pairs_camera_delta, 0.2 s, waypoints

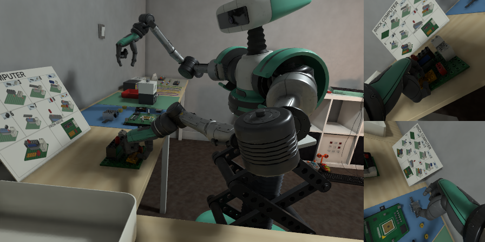R -251 -261 1030, -5 95 31, -84 13 -53, 25, tips 15 19 124, 15 74 125, 6 44 74, -10 40 66, -21 39 60. L -161 122 755, -29 90 32, 95 31 -3, 8, tips 18 -31 107, 18 -62 109, 6 -45 63, -10 -43 56, -22 -42 51. Base. Camera 379, 6 -95 -31

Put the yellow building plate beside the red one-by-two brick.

R: position x=+0 y=+0 z=+0 grip=-1 thumb thumb_x=+0 thumb_y=+0 thumb_z=+0 index index_x=+0 index_y=+1 index_z=+0 middle middle_x=+0 middle_y=+0 middle_z=-1 ring ring_x=+0 ring_y=+0 ring_z=+0 little little_x=+0 little_y=+0 little_z=+0 | L: position x=+0 y=+0 z=+0 grip=-8 thumb thumb_x=+0 thumb_y=-6 thumb_z=-2 index index_x=+1 index_y=+5 index_z=-3 middle middle_x=+0 middle_y=+0 middle_z=+0 ring ring_x=+0 ring_y=+0 ring_z=+0 little little_x=+0 little_y=+0 little_z=+0 | base forward=+0 left=+0 turn_left=+0.0
